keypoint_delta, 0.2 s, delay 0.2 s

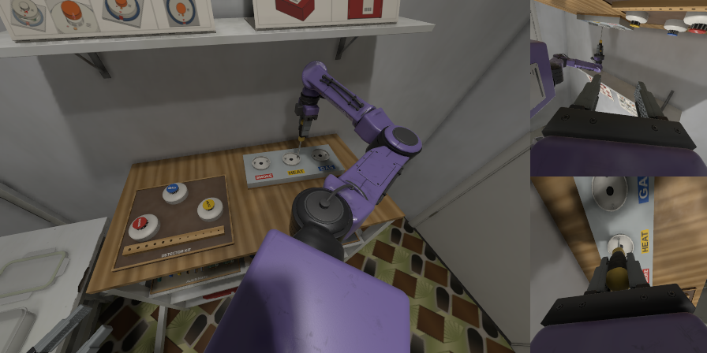R 161 433 636, 0 100 1, 18 1 -98, 30. L -344 454 11, 46 6 89, -89 0 46, 60. Base. Head -62 49. Camera 648, 0 75 66, 100 0 0

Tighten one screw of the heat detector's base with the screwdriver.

R498503497540501476462500520 L500500501
